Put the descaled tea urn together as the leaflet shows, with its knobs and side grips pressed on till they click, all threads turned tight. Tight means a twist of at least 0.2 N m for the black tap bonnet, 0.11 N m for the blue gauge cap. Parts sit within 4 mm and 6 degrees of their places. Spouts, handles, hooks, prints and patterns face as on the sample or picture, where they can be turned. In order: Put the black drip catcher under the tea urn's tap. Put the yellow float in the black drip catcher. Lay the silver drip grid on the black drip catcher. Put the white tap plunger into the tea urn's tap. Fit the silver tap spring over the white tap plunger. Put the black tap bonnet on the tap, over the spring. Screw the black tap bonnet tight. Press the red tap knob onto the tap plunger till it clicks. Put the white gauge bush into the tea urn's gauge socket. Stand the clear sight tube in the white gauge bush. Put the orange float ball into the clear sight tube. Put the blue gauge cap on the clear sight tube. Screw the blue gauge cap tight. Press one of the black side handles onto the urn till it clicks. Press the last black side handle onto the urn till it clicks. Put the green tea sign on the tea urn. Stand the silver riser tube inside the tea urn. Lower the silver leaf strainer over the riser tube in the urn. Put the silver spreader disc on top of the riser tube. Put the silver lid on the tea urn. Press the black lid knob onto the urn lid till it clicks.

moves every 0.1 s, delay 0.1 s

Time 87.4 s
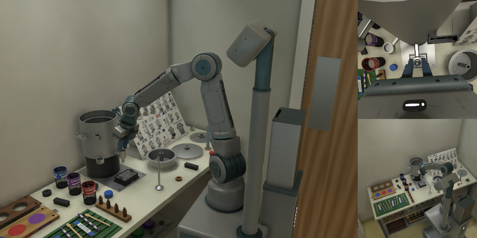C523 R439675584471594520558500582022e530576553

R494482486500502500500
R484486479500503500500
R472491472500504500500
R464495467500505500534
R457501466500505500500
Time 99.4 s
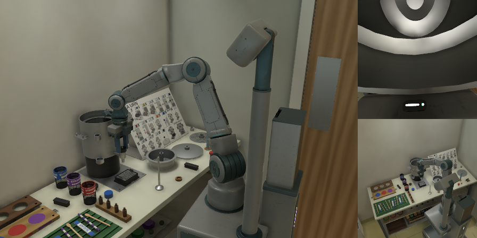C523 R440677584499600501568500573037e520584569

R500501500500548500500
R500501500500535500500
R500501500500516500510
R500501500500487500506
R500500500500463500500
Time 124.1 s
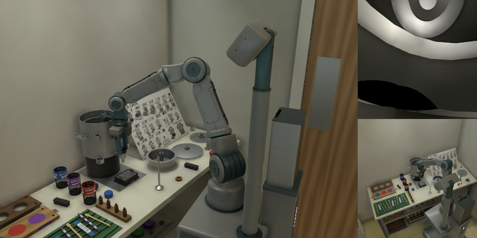C523 R440679584499600501517499599043e521586574

R500500500500466500500
R500500500500485500491
R500500500500513500500e500500498
R500500500500537500500
R500500500500549500500
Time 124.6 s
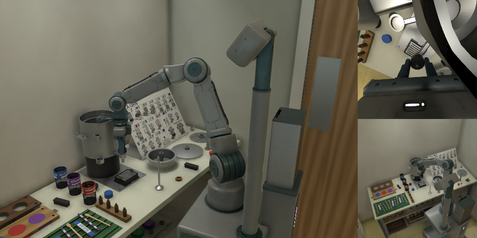C523 R440679584499600501511499599037e521587575

R500500500500551500496
R500500500500551500500e496495488
R500500500500551500500
R500500500500551500500
R500500500500548500500
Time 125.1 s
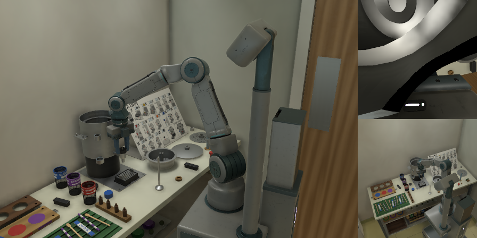C523 R440679584499600501580500559037e519585569

R500499500500534500500
R500499500500515500510
R501499500500487500506
R501499500500463500500e505502510
R500500500500452500500
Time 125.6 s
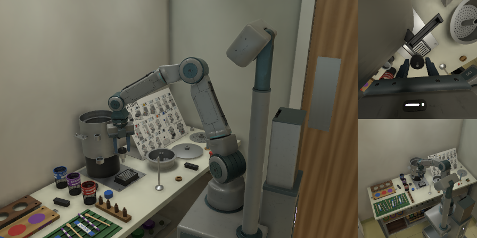C523 R440679584499600501592500538043e518584565

R500501501500450500500
R500501500500449500500
R500500500500449500500e505506515
R500500500500449500500
R500500500500452500500
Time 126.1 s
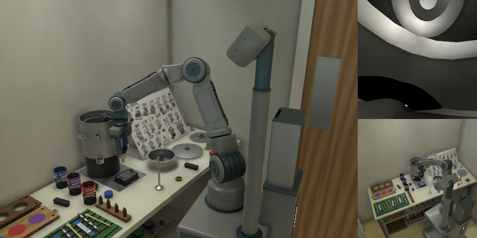C523 R440679584499600501526499596043e521586572

R500500500500466500500
R500500500500485500492
R500500500500513500500
R500500500500537500500e496496490
R500500500500549500497
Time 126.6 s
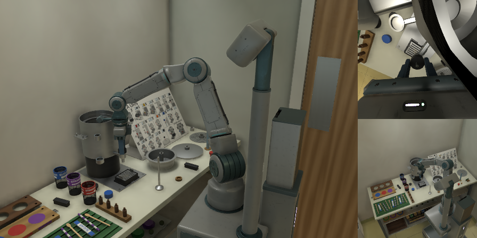C523 R440679584499600501511499599037e521586574

R500500500500551500500
R500499500500551500500
R500499500500551500500e496496489
R500499500500551500500
R500499500500548500500
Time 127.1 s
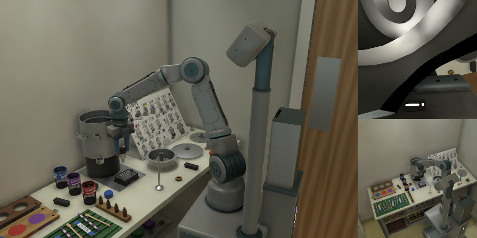C523 R440679584499600501586500551036e519584567

R500499500500534500500
R500499500500515500506
R501499500500487500500
R501500500500463500500
R500500501500451500500e505504513
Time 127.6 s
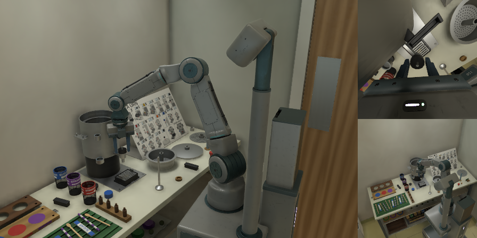C523 R440679584499600501592500538042e518583565

R500500500500449500500
R500500500500449500500
R500500500500449500500
R500500500500449500500e505507517
R500501500500452499500
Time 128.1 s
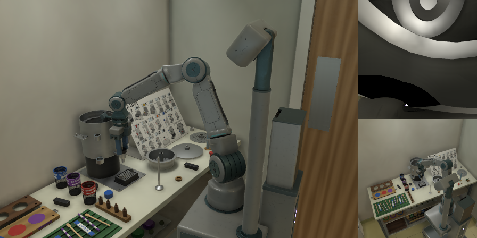C523 R440679584499600501517499599042e521586574

R500500500500466500500
R500500500500485500492
R501500500500513500500
R500500500500537500500
R500500500500549500500
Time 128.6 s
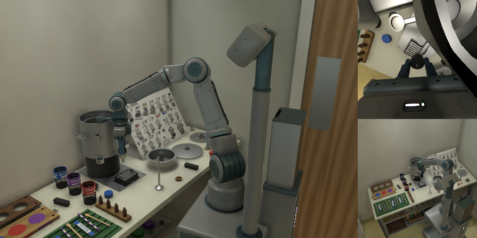C523 R440679584499600501511499599037e521586574

R500500500500551500500e495495488
R500500500500551500496
R500500500500551500500
R500500500500551500500
R500500501500548500500
